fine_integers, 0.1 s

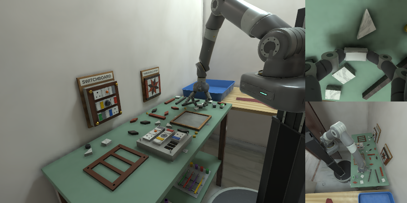R 201 -518 854, 4 -2 -100, 90 -43 4, 39, tips 0 -33 176, 30 108 171, 0 30 178, -30 108 170. Base. Camera 532 602 1291, 2 -94 -33, -100 0 -8
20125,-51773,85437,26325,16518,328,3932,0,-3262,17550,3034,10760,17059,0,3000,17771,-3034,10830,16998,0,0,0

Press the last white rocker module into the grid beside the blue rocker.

20041,-51757,86699,26322,16519,329,2475,0,-2098,17262,3034,10848,16992,0,1104,17210,-3034,10586,17145,-4,0,0
